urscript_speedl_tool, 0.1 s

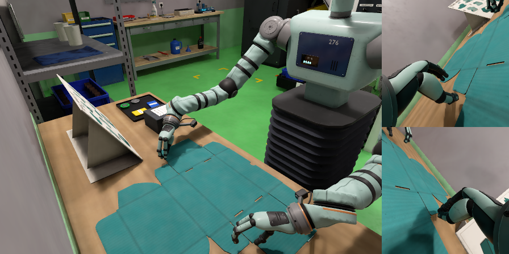R -118 523 670, -16 89 -42, -32 -45 -83, 0, tips 12 33 104, 18 40 105, 4 40 105. L 110 516 337, -45 90 -1, 89 45 3, 45, tips 13 -11 105, 18 -68 105, 4 -68 105. Base. Camera 1355, -2 52 86, 100 4 0

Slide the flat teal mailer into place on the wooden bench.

speedl(in_tool([0.003, -0.022, 0.059, 0.00, 0.03, -0.05]), a=5) # right
rq_move(255) # right
set_thumb([0.000, 0.000, 0.000]) # right
set_index([0.000, 0.000, 0.000]) # right
set_middle([0.000, 0.000, 0.000]) # right
speedl(in_tool([0.005, 0.026, 0.064, 0.00, 0.00, 0.00]), a=5) # left
rq_move(113) # left
set_thumb([0.000, 0.000, 0.000]) # left
set_index([0.000, 0.000, 0.000]) # left
set_middle([0.000, 0.000, 0.000]) # left
set_base([0.000, 0.000, 0.00])
